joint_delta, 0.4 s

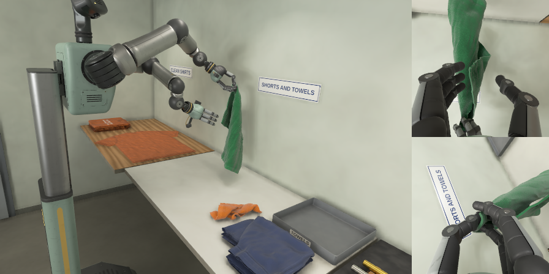R joints 120 -4 -126 64 -81 -11 10, 765 -133 562, 65 -50 -57, -46 34 -82, 0, tips 0 -2 142, 23 -4 143, 0 13 149, -23 -3 143. L joints 91 -5 -107 88 -79 -62 97, 651 -87 389, 90 0 -43, 0 100 1, 58, tips 0 39 145, 23 -37 147, 0 -37 147, -23 -37 147. Torso joints 936. Base. Camera -178 -1239 722, 55 78 -30, 83 -56 5

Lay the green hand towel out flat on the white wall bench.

R500500500500500500501500t500512493i500500500m500482493r500499499 L491463503428514508479483t500492500i500508500m500508500r500508500 B500500500
